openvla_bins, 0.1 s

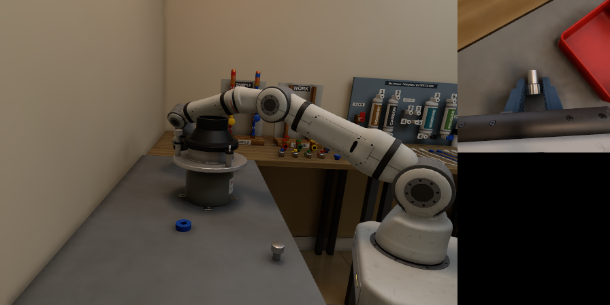R -143 35 1191, 13 73 67, 93 15 -34, 26. Camera 1175, 6 -97 -25

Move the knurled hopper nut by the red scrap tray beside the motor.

128 128 128 128 128 128 1
